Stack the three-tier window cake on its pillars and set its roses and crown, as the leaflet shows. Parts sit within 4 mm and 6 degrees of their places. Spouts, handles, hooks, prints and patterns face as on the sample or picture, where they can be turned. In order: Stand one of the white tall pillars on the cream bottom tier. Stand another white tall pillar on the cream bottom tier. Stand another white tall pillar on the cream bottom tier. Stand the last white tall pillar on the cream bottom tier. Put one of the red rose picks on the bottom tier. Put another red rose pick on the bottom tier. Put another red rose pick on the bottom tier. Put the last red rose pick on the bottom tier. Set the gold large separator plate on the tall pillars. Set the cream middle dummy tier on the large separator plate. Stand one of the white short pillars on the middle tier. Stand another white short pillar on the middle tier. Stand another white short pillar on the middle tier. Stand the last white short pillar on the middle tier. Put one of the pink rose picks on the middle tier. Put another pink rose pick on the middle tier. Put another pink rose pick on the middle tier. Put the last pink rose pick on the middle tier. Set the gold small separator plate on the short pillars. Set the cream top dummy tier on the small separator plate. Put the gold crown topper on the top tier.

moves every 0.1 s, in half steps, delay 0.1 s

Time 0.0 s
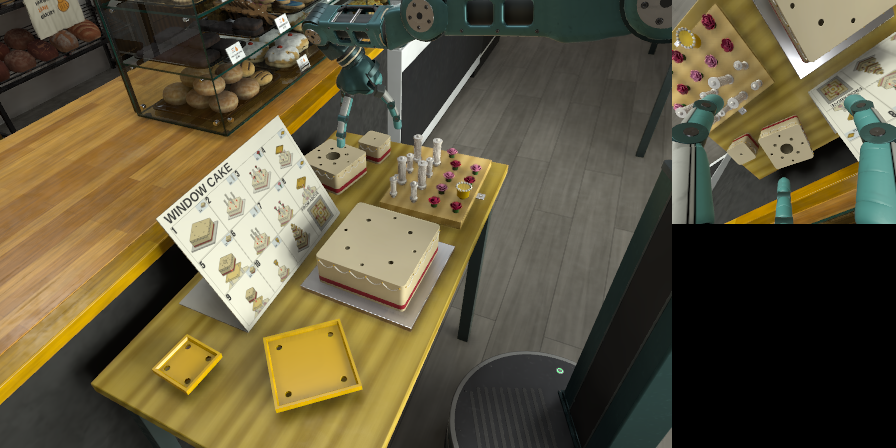C541 R504642500500600500400500506148t500416653i573542653m427542653e536568461

hold
Rt500506500i495497500m505497500
R502500499t500512500i490494500m510494500
R503500497t500511500i490494500m510494500
Rt500509500i491495500m509495500
Rt500506500i491495500m509495500
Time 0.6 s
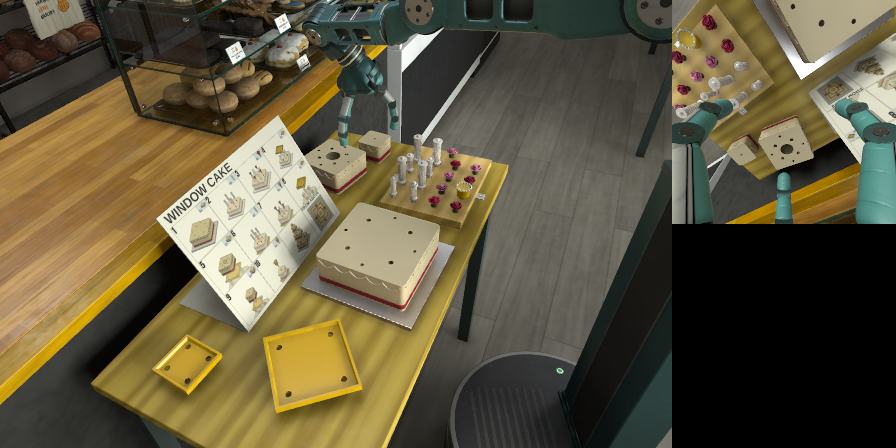C541 R504642500500600500400500506126t500428653i562536653m438536653e536564462

R500500500t500505500i491495500m509495500
Rt500505500i491495500m509495500
Rt500507500i491495500m509495500
Rt500508500i491495500m509495500
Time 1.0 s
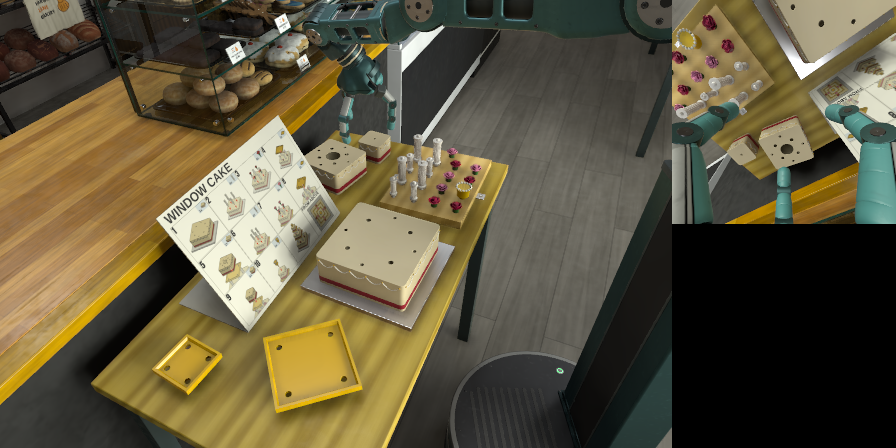C541 R504642500500600500400500506105t500435653i551530653m449530653e536564462

R499504503499496503500t500508500i490494500m510494500
R496510508496492506500t500508500i490494500m510494500
R496516514493486511500t500508500i490494500m510494500
R496522518491480516500t500508500i490494500m510494500
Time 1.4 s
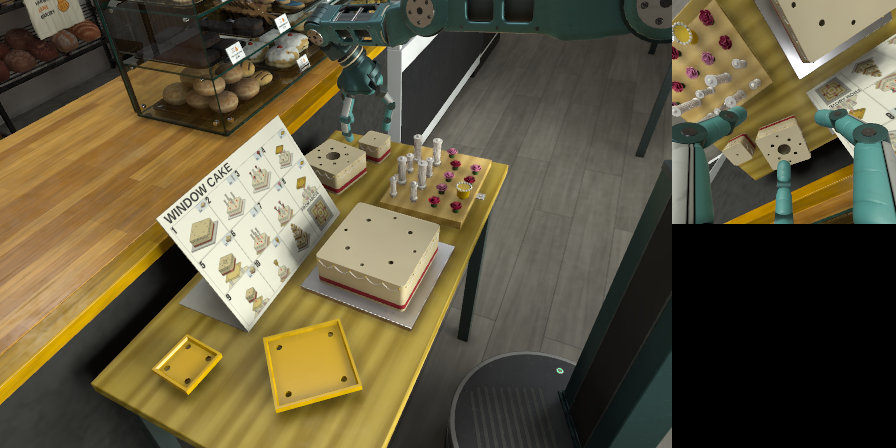C541 R504644501496600497400496501081t500446653i540523653m460523653e537567462

R496526525490474519500t500508500i489494500m511494500e524536513
R501530527488468521500t500511500i489494500m511494500e530558513
R507532532489462523500t500512500i489493500m511493500e538560512
R513530536492456526500t500513500i495497500m505497500e541560513
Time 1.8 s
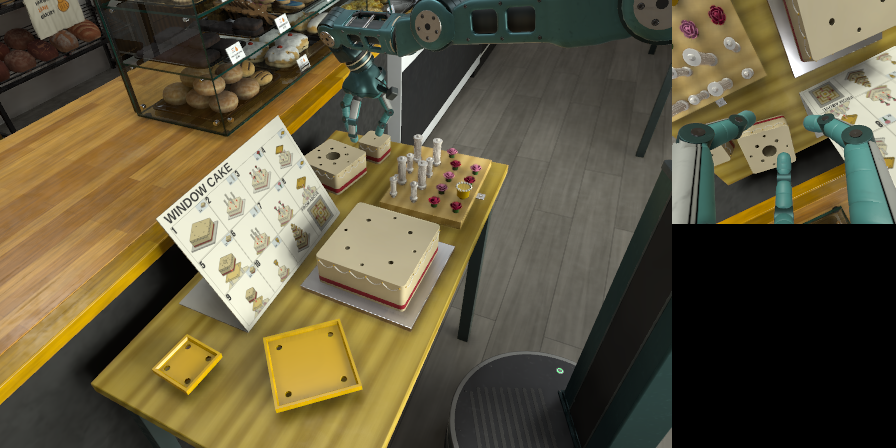C541 R504650506483598487404481479054t500458653i527516653m473516653e543576466

R523532536496450525500t500513499i494497499m506497499
R534530537499446522500t500513499
R547528537503444520500t500504498i492495497m508495497
R556526540508442516500t500510496i482490492m518490492
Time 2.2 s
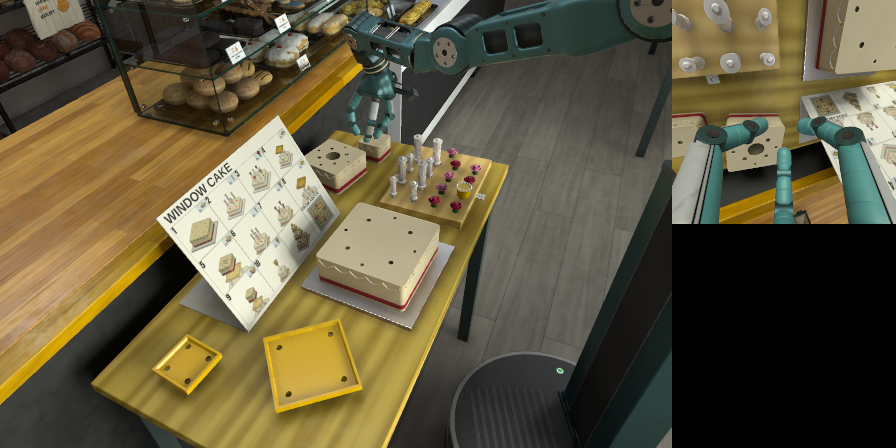C541 R510656514475594477423466446035t500472652i521512652m479512652e553590467

R568526537513440512500t500503501i500500501m500500501
R577522537515440507500t500506499i496498498m504498498
R584520534518442504500t500496502i509505504m491505504
R583514532523446498500t500498501
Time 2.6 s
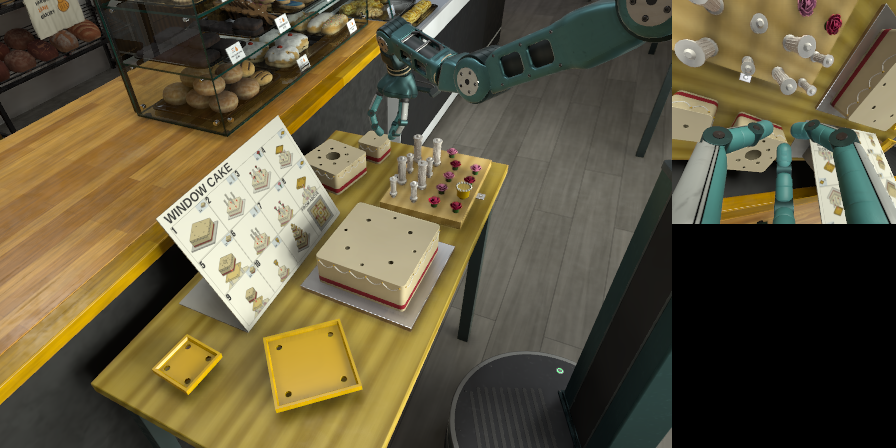C541 R528661523480595477459470414026t500476651i517510651m483510651e565604465

R585512530523450494500
R582506528525454491500
R577502526524460489500t500501500
R569500520521466488500
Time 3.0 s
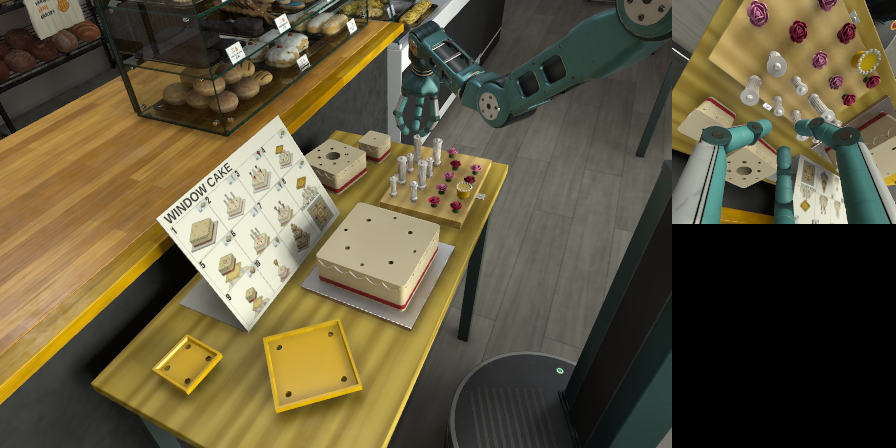C541 R543663528490599488485486402032t500475652i521512652m479512652e575614460

R561498517519472489500
R549496512516478490500
R535496509512484492500
R522498507508490493500
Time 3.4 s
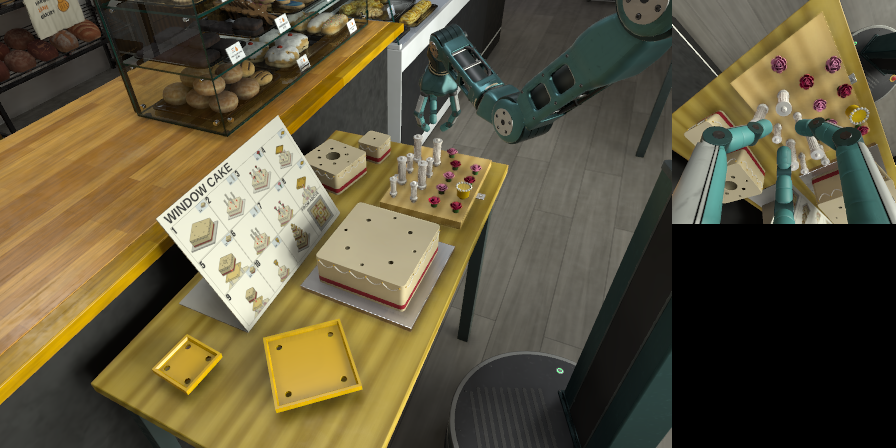C541 R555662532499600499502499400032t500475652i521512652m479512652e581619456

R510500503
hold
hold
R500492500
R501490502
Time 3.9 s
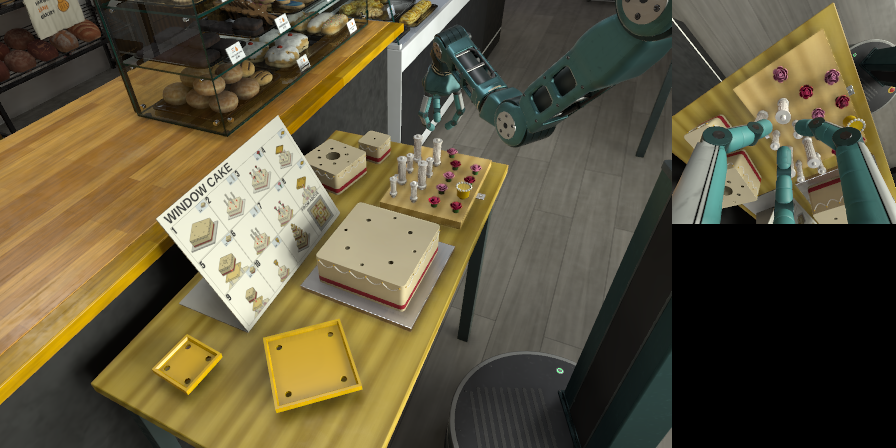C541 R555662532500600500503500400032t500475652i521512652m479512652e581620455

R501504504
R503524503
R503544501
R500556500
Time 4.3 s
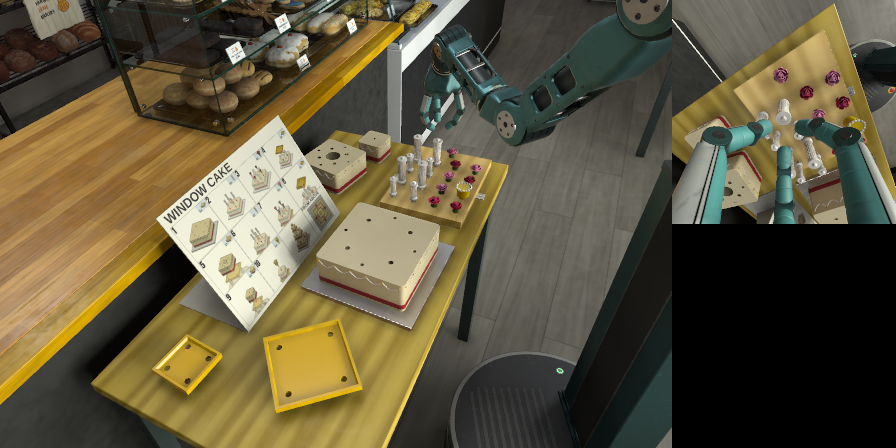C541 R556664533500600500503500400032t500475652i521512652m479512652e582620455

R499562498501500502500
R500556500
R500544500
R500528500
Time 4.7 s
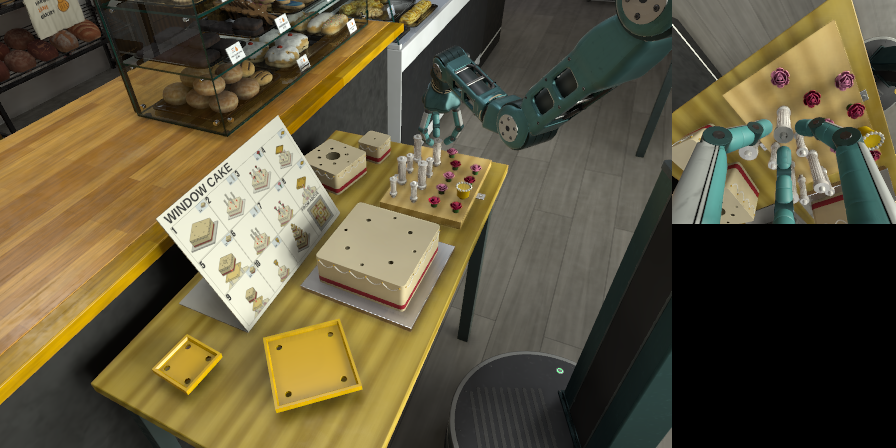C541 R556677533500600500503500400032t500475652i521512652m479512652e582621454

R500514500
R500504500
hold
hold
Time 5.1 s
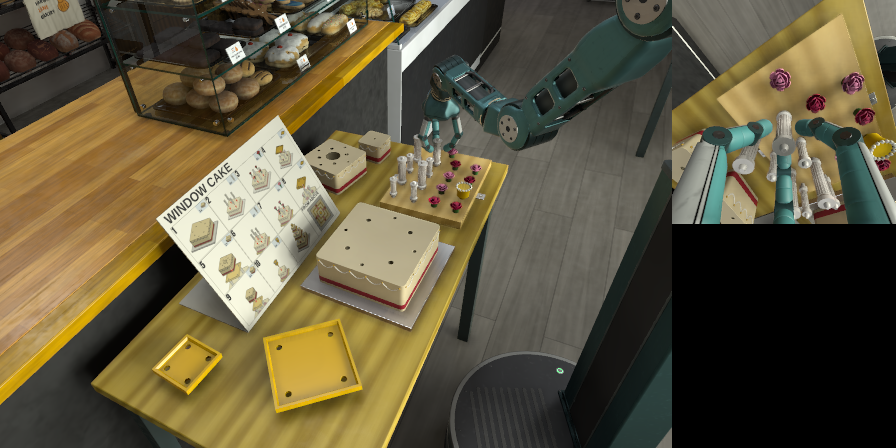C541 R556679533500600500503500400032t500475652i521512652m479512652e582621454

hold
Rt500504500i496498500m504498500
hold
Rt500504500i496498500m504498500
Rt500504500i496498500m504498500
Rt500504500i496498500m504498500
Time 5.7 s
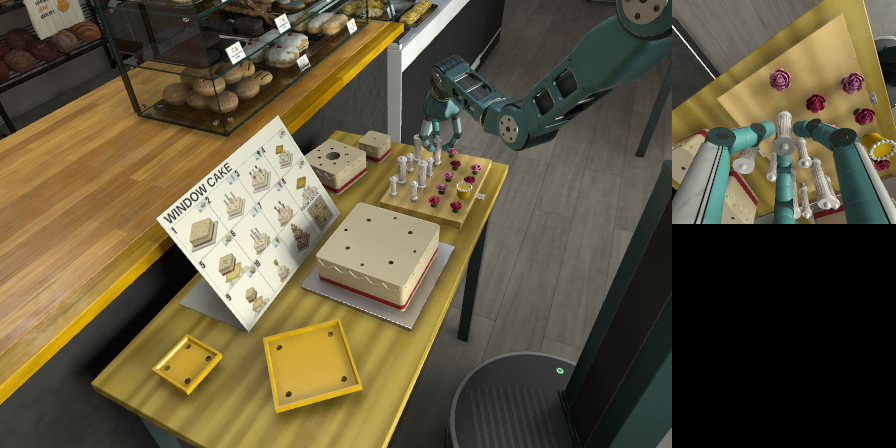C541 R556679533500600500503500400023t500480652i517510652m483510652e582621454

Rt500504500i496498500m504498500
Rt500504500i496498500m504498500
Rt500502500i499500500m501500500
Rt500503498i495497497m505497497
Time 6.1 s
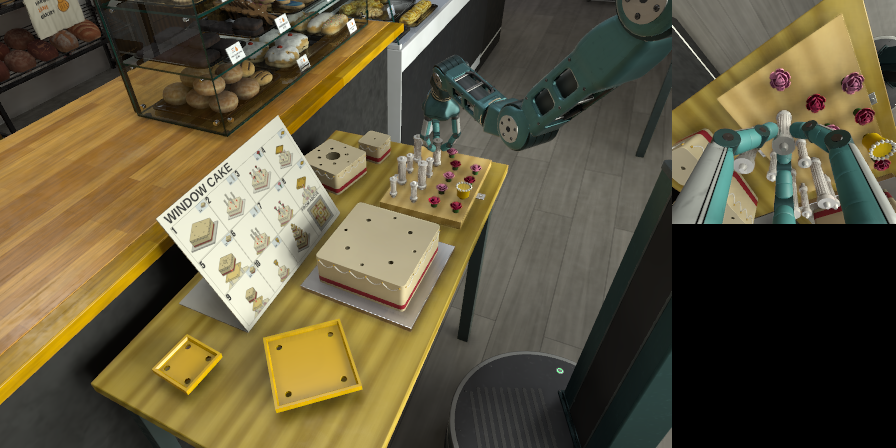C541 R556679533499600500503500400017t500483653i514508653m486508653e582621454

Rt500507496i490494494m510494494
Rt500510495i486492492m514492492
hold
R500486500
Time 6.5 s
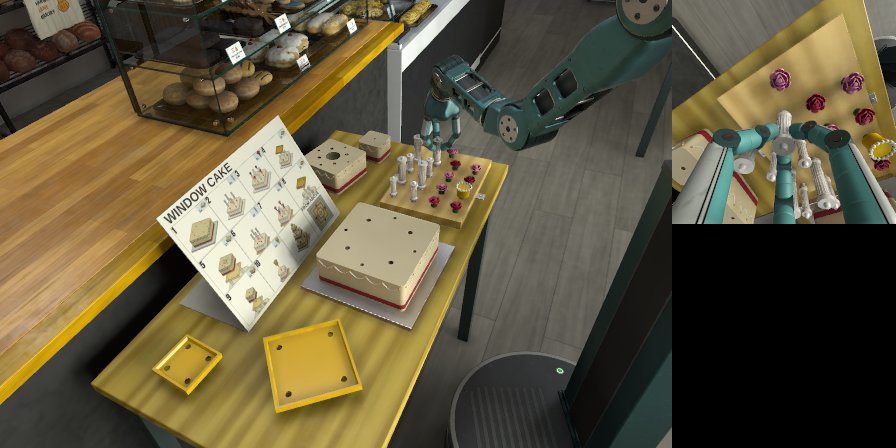C541 R556679533500600500503500400014t500484652i513508652m487508652e582621454

R500460500m512493493
R497432497
R494412489500498500500
R482406472
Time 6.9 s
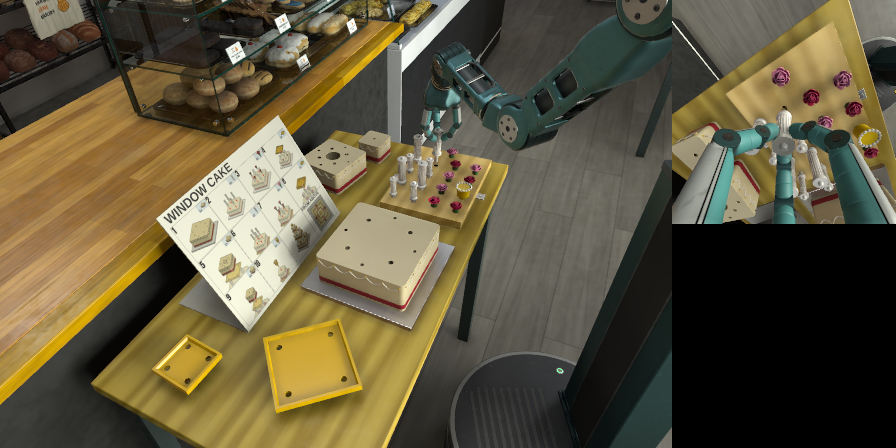C541 R555667532499600501503501400014t500484652i513508652m487507652e582621454

R468410452497496499500
R457428432497494499500
R448444419
R443464410498496501500
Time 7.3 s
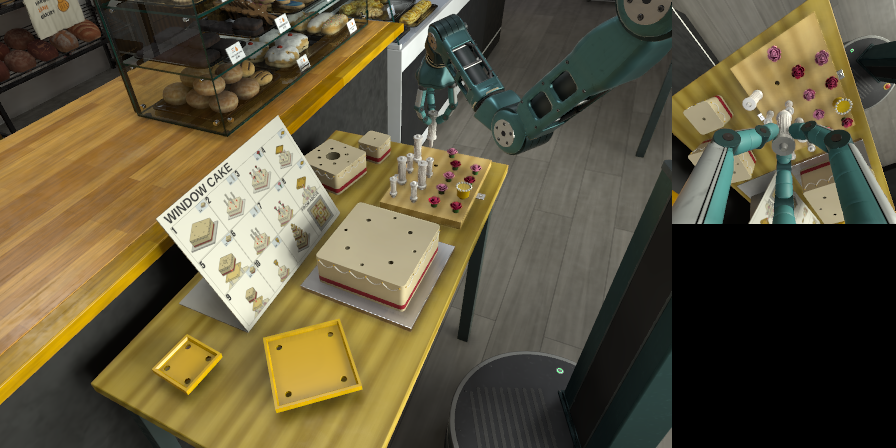C541 R545650517499600500506500400014t500484652i513508652m487507652e578622450

R437476406498496501500
R436488402499496498500
R436496404499496498500
R438504403498494501500
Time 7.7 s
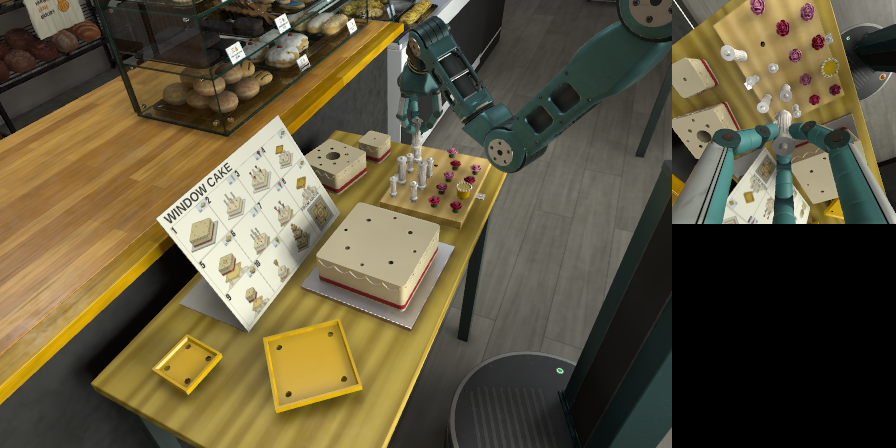C541 R534647499500600501509501400014t500484652i513508652m487507652e573625440

R438506403498494501500
R438510403
R437512406498496501500
R439514405498494501500
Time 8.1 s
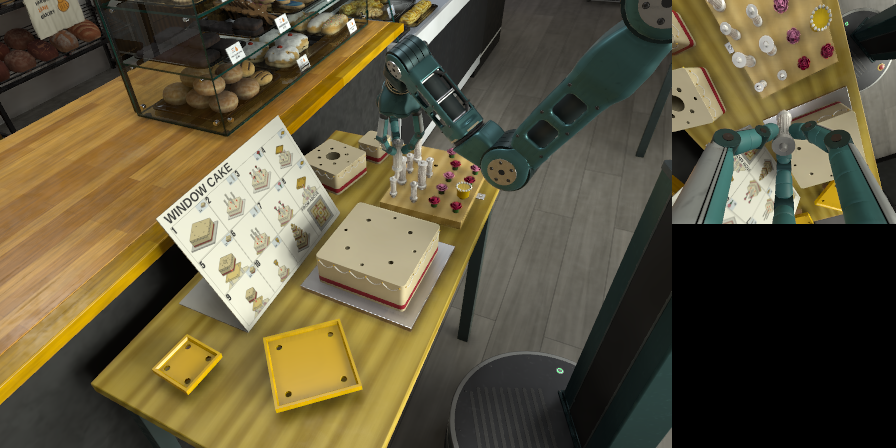C541 R519649476499600500513500401014t500484652i513508652m487507652e569627430

R439512405
R438512403500496500500
R436512404500496500500
R439512405498494501500
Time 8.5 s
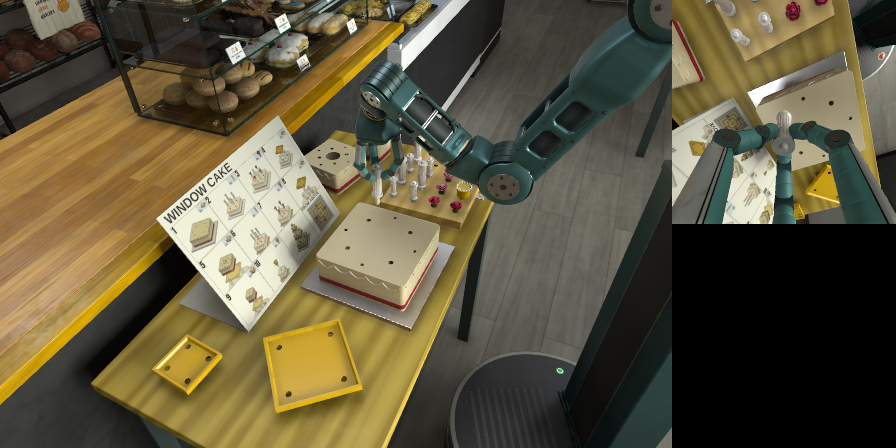C541 R508652459500600501516501401014t500484652i513508652m487507652e565627422

R440512409
R445512417500496500500
R454508429500496500500
R466506446
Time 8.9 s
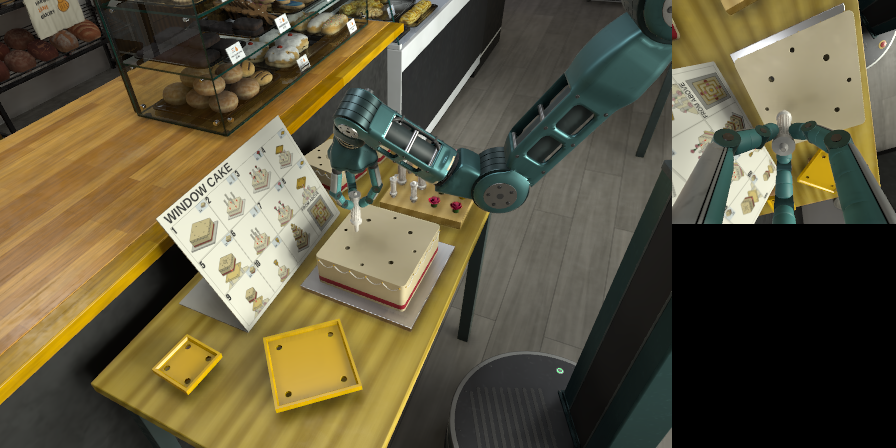C541 R496654441500600501519501402014t500484652i513508652m487507652e559625415

R478504467
R490502482
hold
R499500498
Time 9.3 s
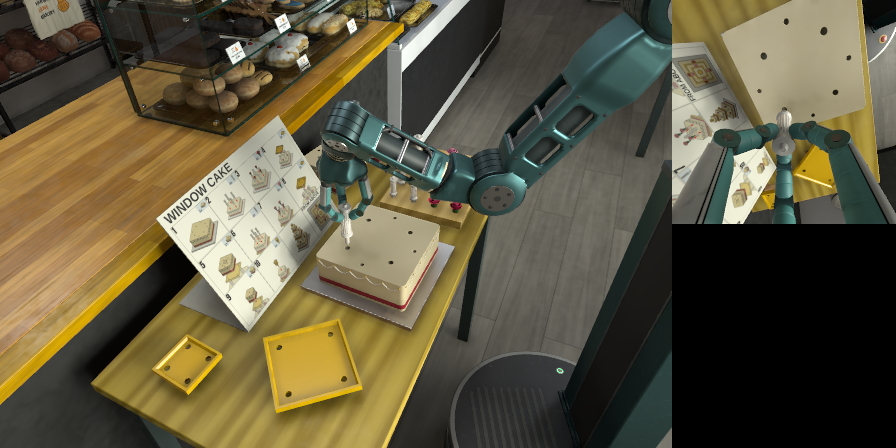C541 R493655436500600500519500402014t500484652i513508652m487507652e557624413

hold
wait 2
R500506500
R497514499502500499500
R497520499
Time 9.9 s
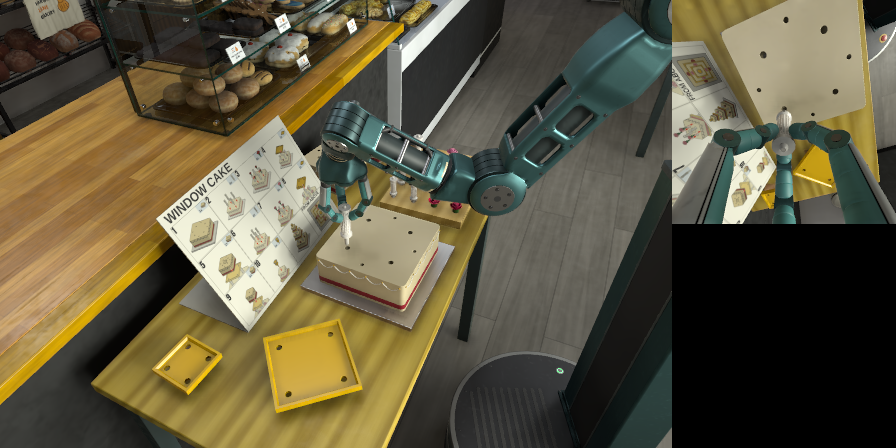C541 R493656436500600500519500402014t500484652i513508652m487507652e557624413

R499520498
R500522500
R500526500
R500528500
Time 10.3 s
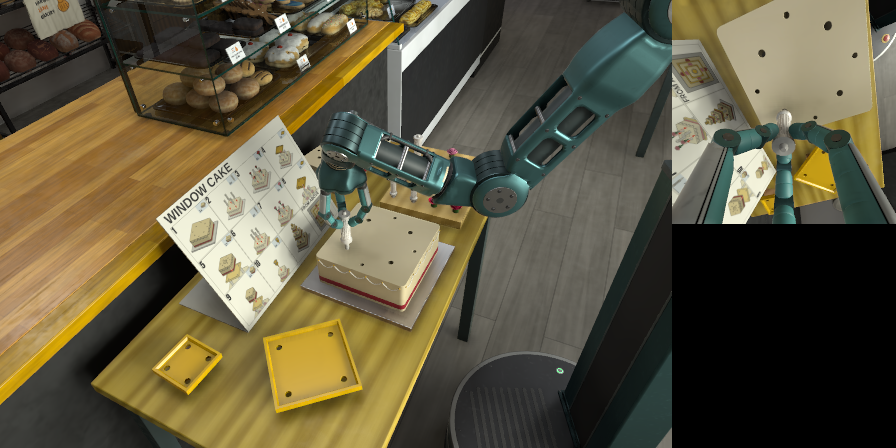C541 R493660436500600501519501402014t500484652i513508652m487507652e559625412

R500526500
R500516500
hold
hold
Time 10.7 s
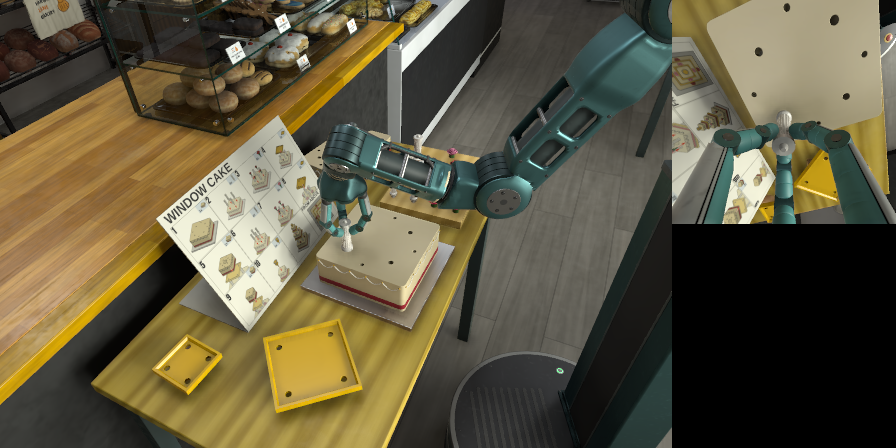C541 R493665436500600501519501402014t500484652i513508652m487507652e559626412

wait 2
Rt500505498i494496497m506496497
Rt500499500i499500500m501500500
Ri501500500m499500500
Rt500498500i501501500m499501500
Rt500498500i502501500m498501500
Rt500497500i502501500m498501500
Rt500495500i505503500m495503500
Ri505503500m495503500
hold
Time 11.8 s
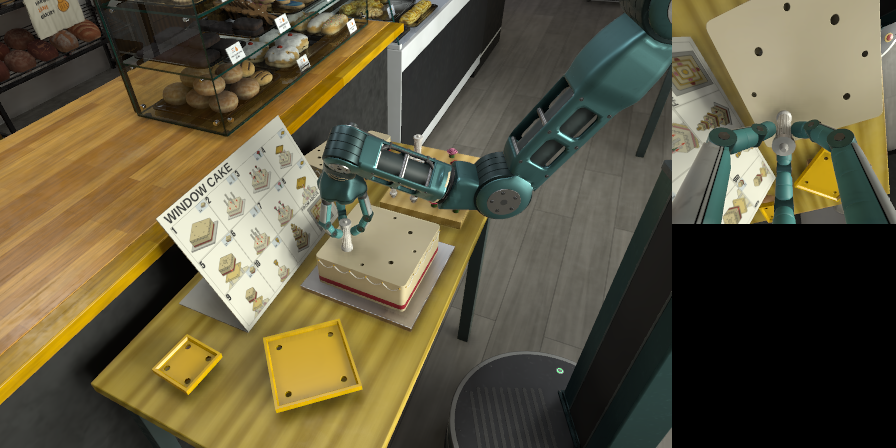C541 R493665436500600501519501402025t500478652i518510652m483510652e560626412

hold
R500494500t500499500
R500482500
R500466500
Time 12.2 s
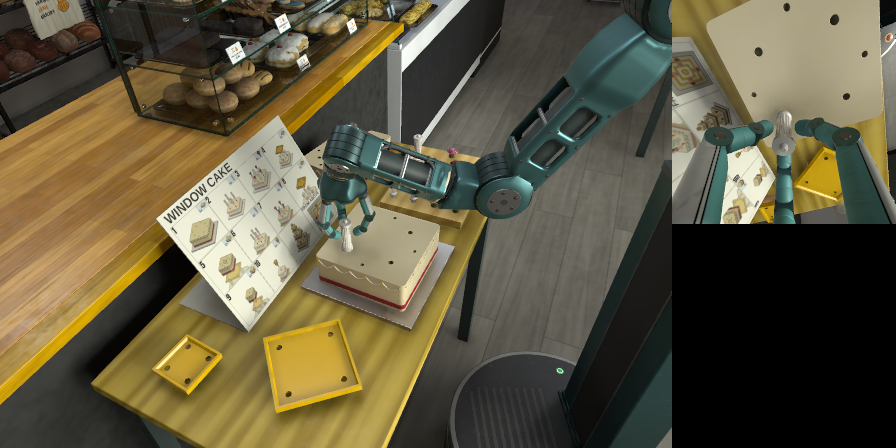C541 R493663436500600501519501402031t500476652i521512652m480512652e559625412

R500452500
R503444509t500499500i501501500m499501500
R511444524
R524454549
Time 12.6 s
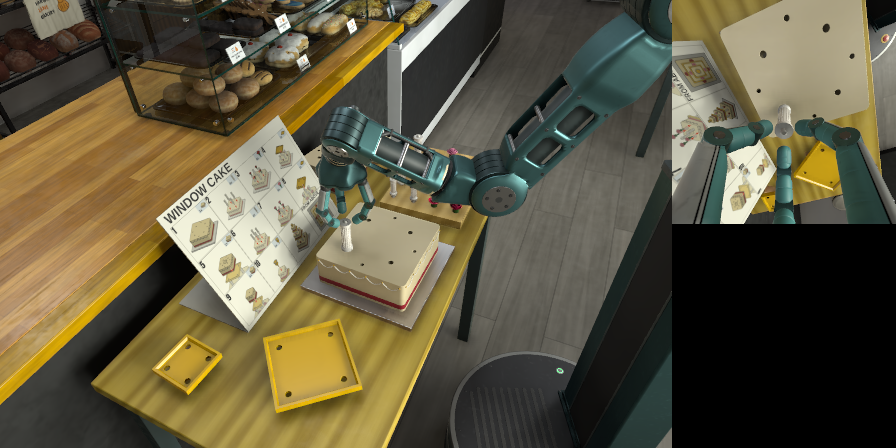C541 R494654437500600501519501402032t500476652i521512652m479512652e557624414

R537466576499502498500
R547480596
R549492604500502500500
R551500603500502500500
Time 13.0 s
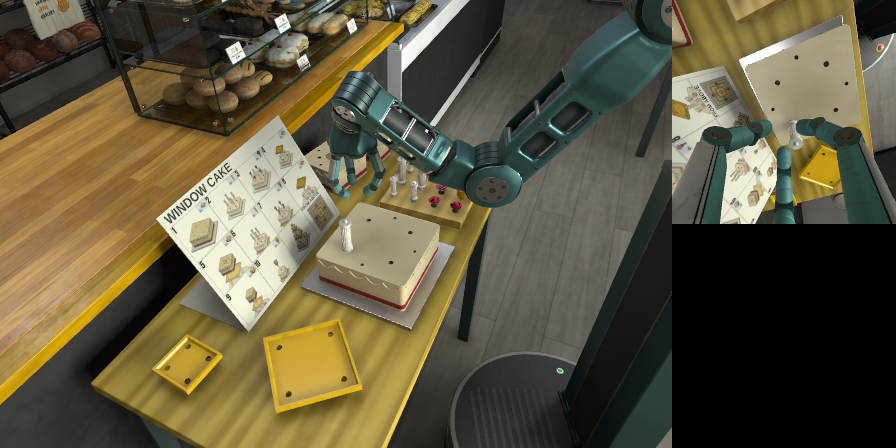C541 R503647456500600500518500402033t500475652i522513652m479512652e559624422

R551504603
R551508603502502499500
R549510602502504499500
R549512602500504500500
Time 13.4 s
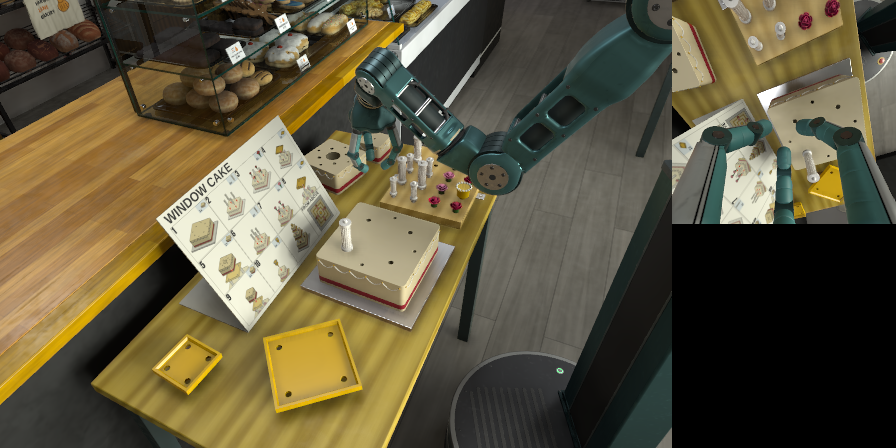C541 R513649478501600500516500401033t500475652i522513652m479512652e565625431

R549512604
R551516603501502502500
R549516602
R549518602502502499500
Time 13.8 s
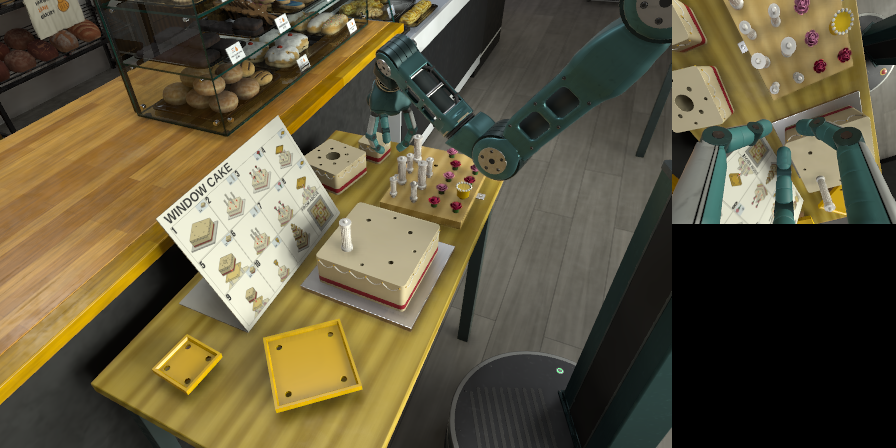C541 R524652499500600499515499401033t500475652i522513652m479512652e569623441

R549520602502502499500
R550524599
R550526599501504502500
R547532596
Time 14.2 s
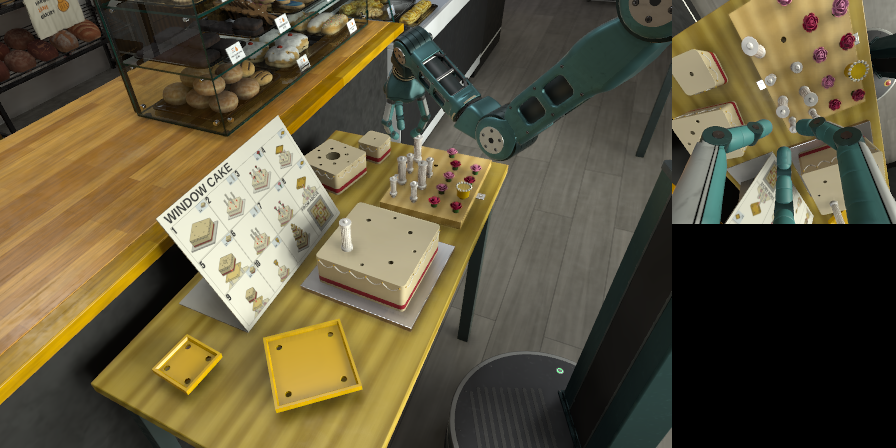C541 R534657520500600499513499401033t500475652i522513652m479512652e572619451

R546540594
R539548580502502499500
R528556560
R514560533
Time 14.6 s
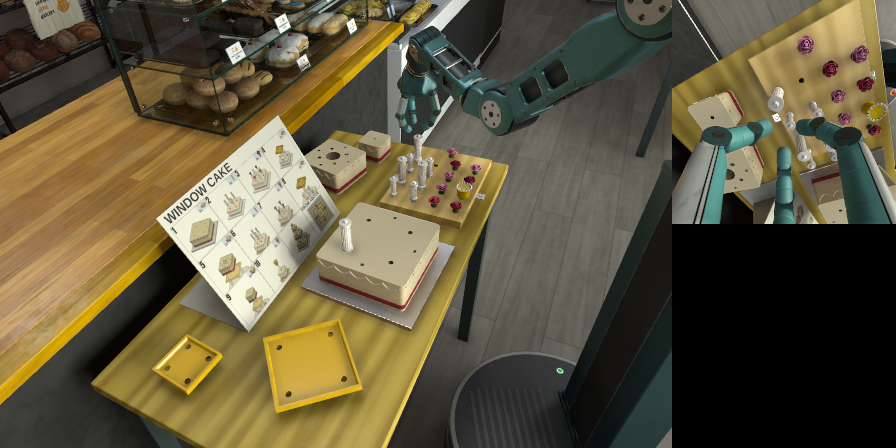C541 R542667537500600499511499401033t500475652i522513652m479512652e574612462

R505562513
R500552500
R499538496
R499522498
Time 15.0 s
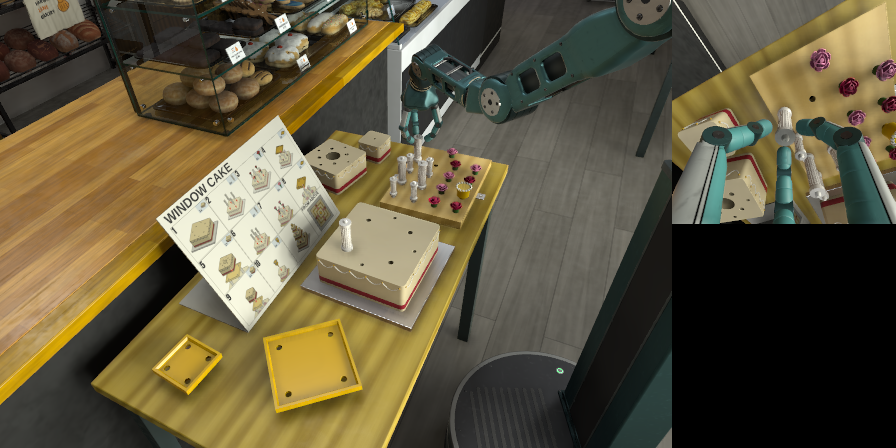C541 R543678539500600500511500401033t500475652i522513652m479512652e574611463

hold
hold
R499500498
hold
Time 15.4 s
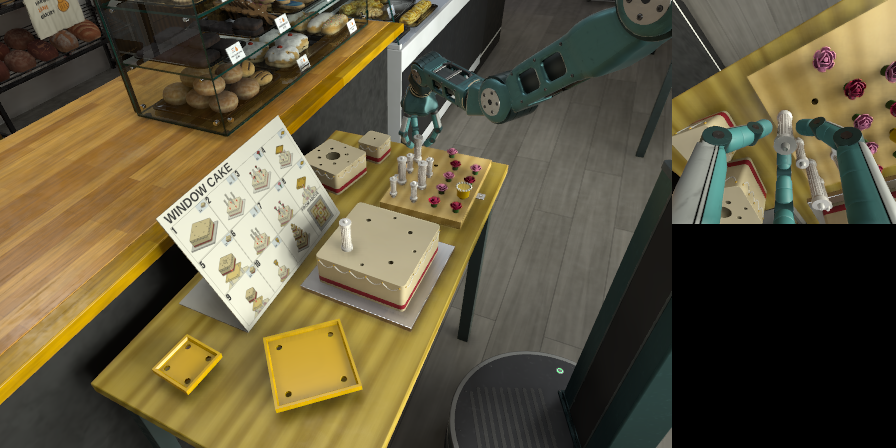C541 R543679539500600500511500401033t500475652i522513652m479512652e574611463

hold
hold
Rt500504500i496498500m504498500
hold
Rt500504500i496498500
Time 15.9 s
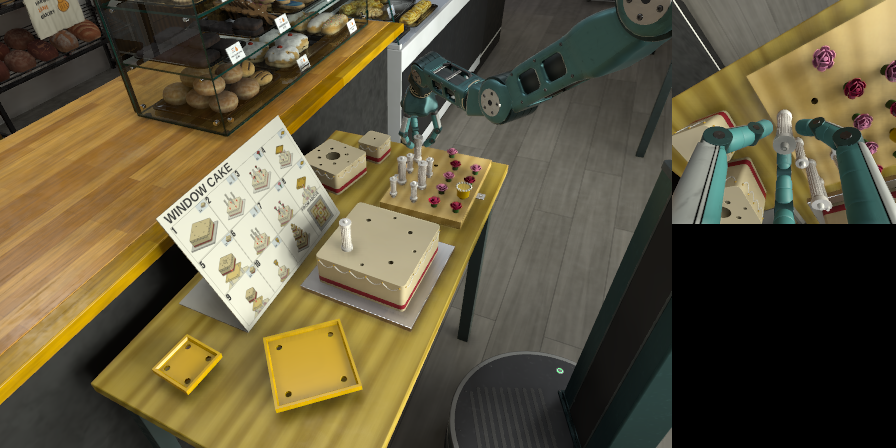C541 R543679539500600500511500401027t500478652i519511652m481511652e574611463

Rt500504500i496498500m504498500
Rt500504500i496498500m504498500
Rt500504500i496498500m504498500
Rt500504500i496497500m504498500
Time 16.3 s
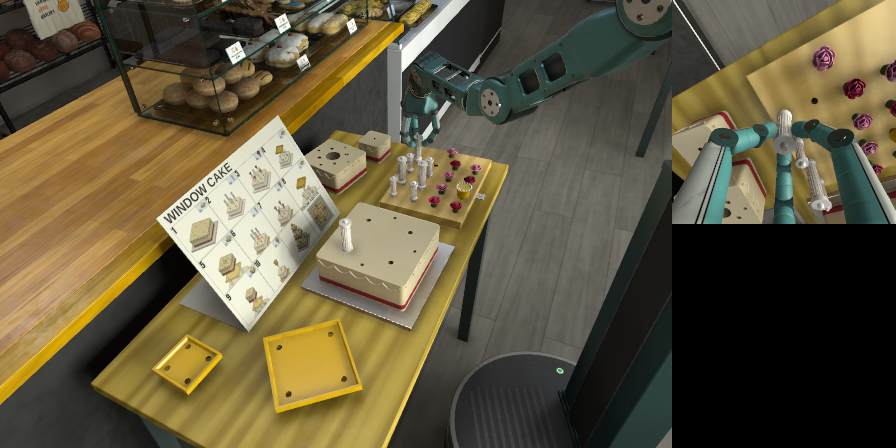C541 R543679539500600500511500401019t500482652i515509653m485509652e574611463

Rt500504500i496497500m504498500
Rt500501500i497498499m502499499
Rt500505497i492496495m507496495
Rt500509495i487493492m512493492
Rt500510495i487492492m513492492
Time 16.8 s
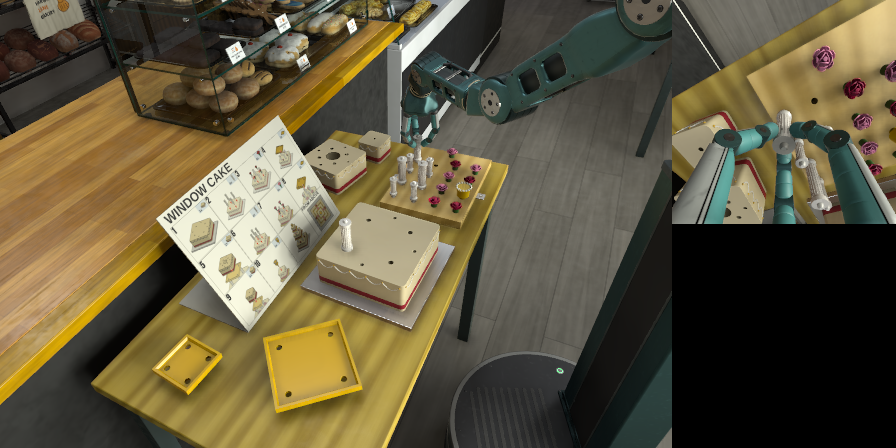C541 R543679539500600500511500401015t500484652i514508652m486508652e574611463

R500486500
R500460500
R498432494500498500500
R496414482500494500500
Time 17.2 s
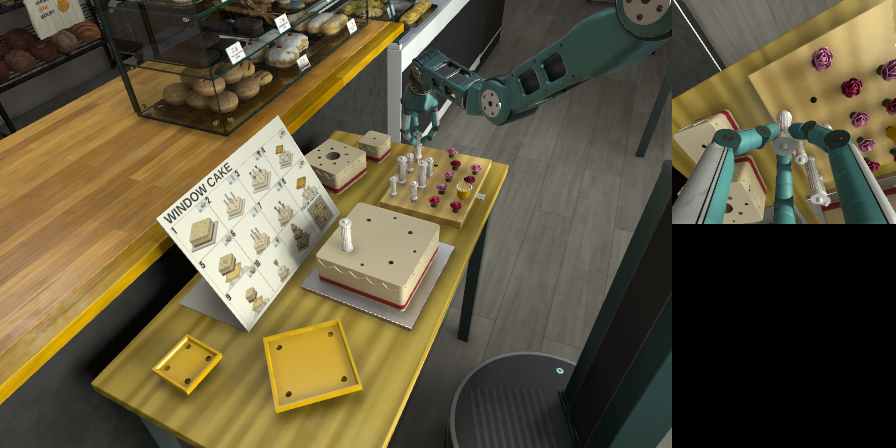C541 R543671539500600500512500401014t500485652i513508652m487508651e575612462

R490412461500490500500
R483422434498486501500
R477438411497486499500
R474454397499486498500
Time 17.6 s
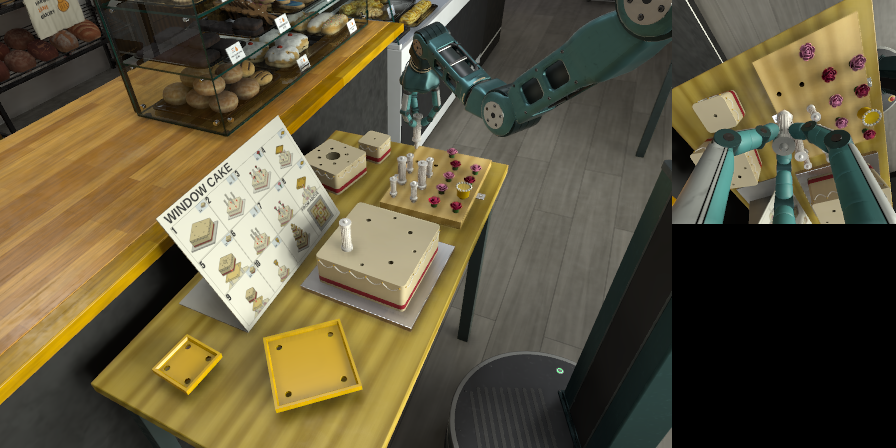C541 R540656529499600500519500402014t500485652i513508652m487508651e575618455

R475468392499486498500
R473478388497486499500
R473486387498486501500
R473494387498488501500
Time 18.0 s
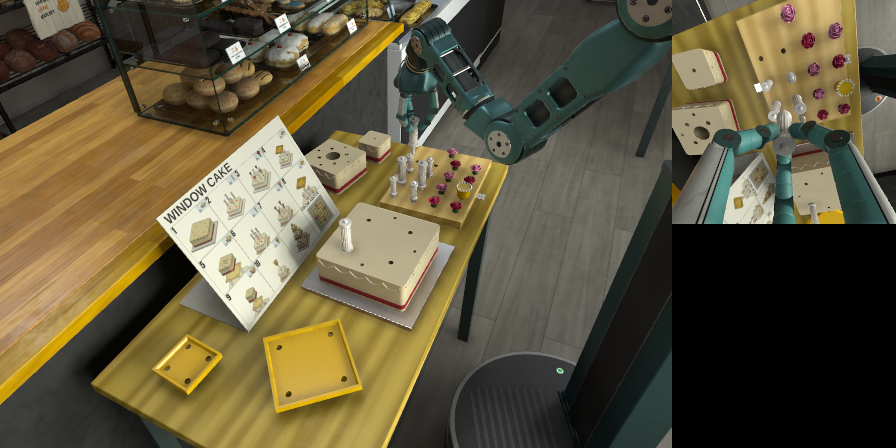C541 R535650506500600501529501404014t500485652i513508652m487508651e575625442

R473498387497488499500
R471500387497486499500
R471504387497486499500
R473506387498486501500
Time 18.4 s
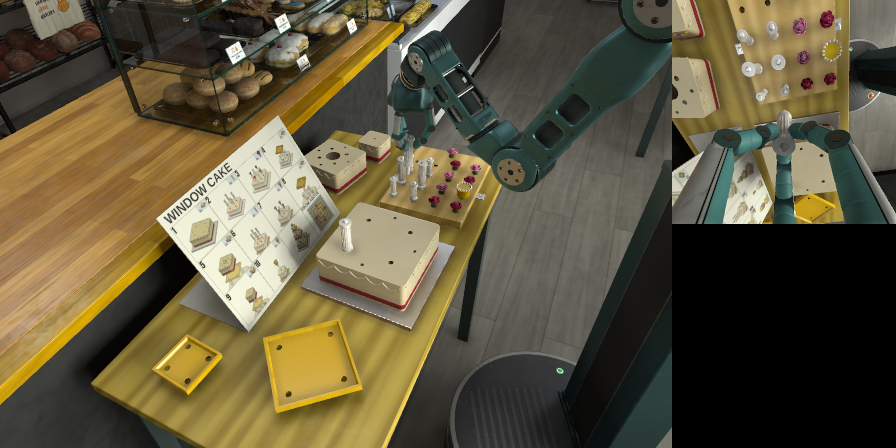C541 R528649480500600500539500408014t500485652i513508652m487508651e577630429

R473508388498488501500
R473508388498488501500
R473510388499486498500
R473512388499486498500
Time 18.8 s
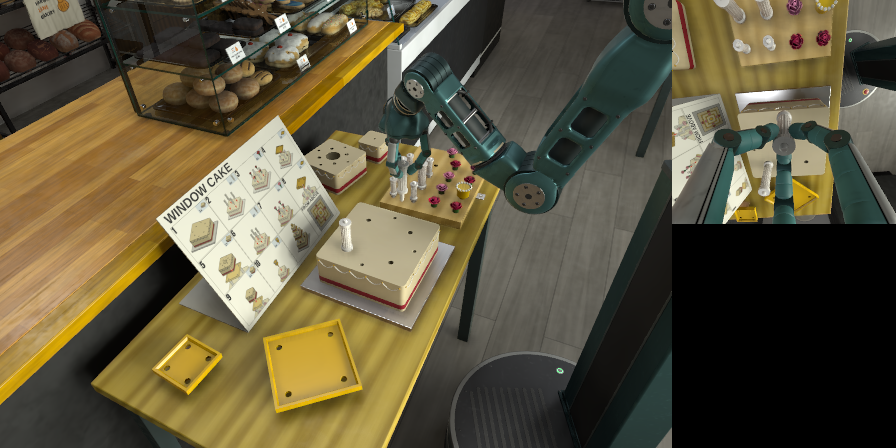C541 R523651456500600501548500412014t500485652i513508652m487508651e579633419

R472512389498486501500
R472512391498486501500
R476512402498488501500
R482510417498490501500m512493494
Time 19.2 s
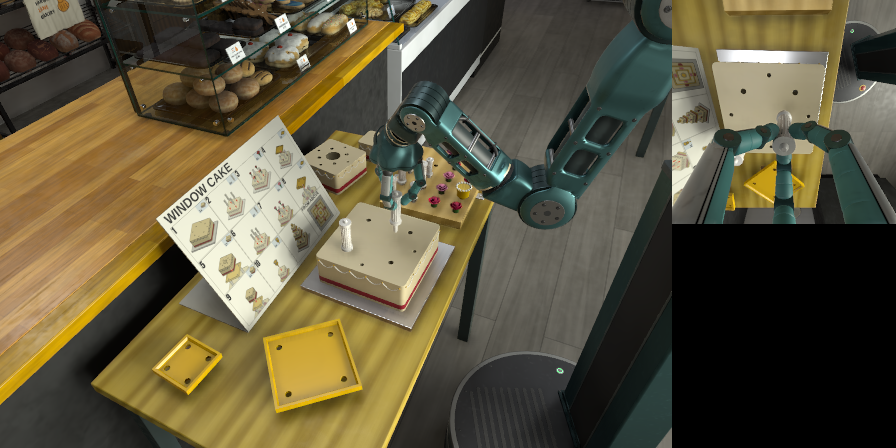C541 R517654434500600501556500417014t500485652i513508652m487508651e581634411

R485506440498492501500
R490504459
R495502479
hold
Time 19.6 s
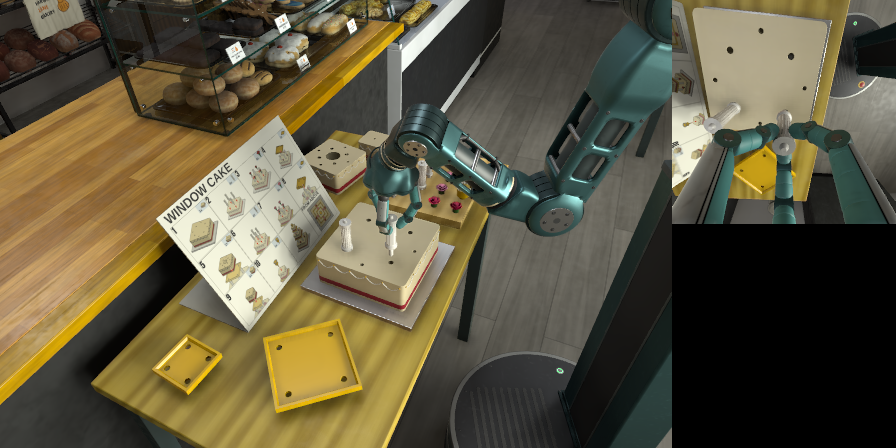C541 R515655424500600500559500419014t500485652i513508652m487508652e580634409

hold
hold
R500500500500498500500
hold
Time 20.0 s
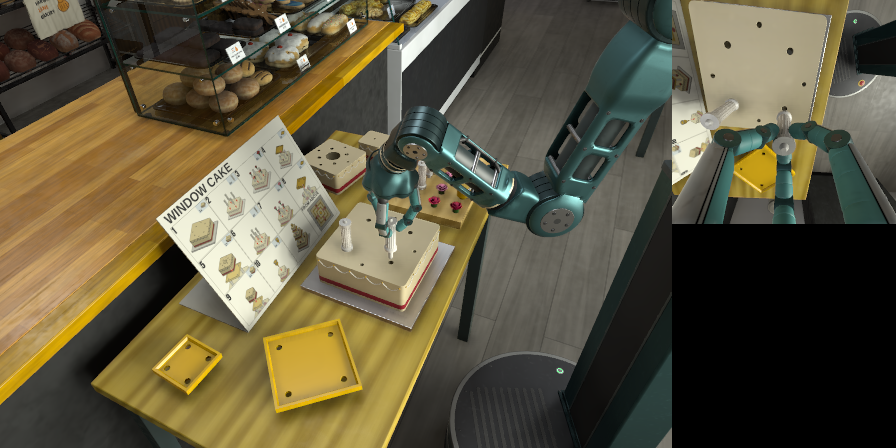C541 R515655424500600500559500419014t500485652i513508652m487508652e580634409

hold
R500508500
R502514499
R502518499
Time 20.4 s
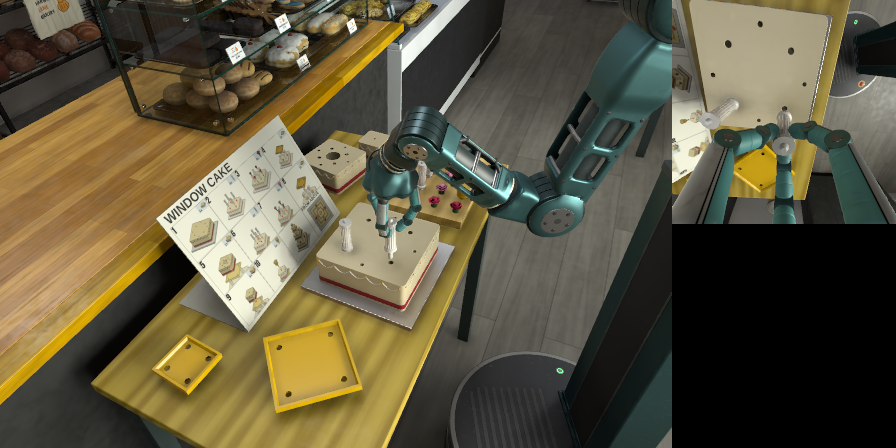C541 R515656424500600500560500420014t500485652i513508652m487508652e581634409

R500518500
R500522500
R500526500
R500528500
